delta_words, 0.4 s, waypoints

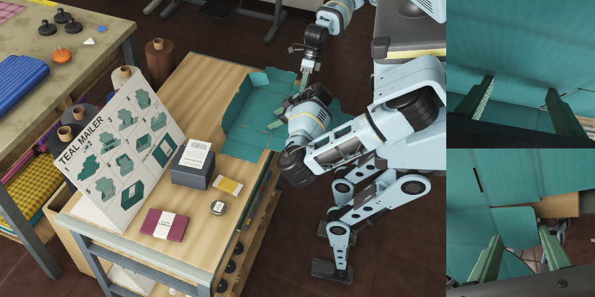R 318 1042 1243, -15 91 -39, 34 42 84, 48. L 189 1048 1071, -61 75 26, -39 0 -92, 70. Base. Camera 1895, 0 75 66, 100 0 0

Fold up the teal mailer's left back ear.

R left 25 up 36 near 31 tipnear 1 tipleft 1 close 2 L down 14 tipnear 1 tipright 1 open 1 B500500500
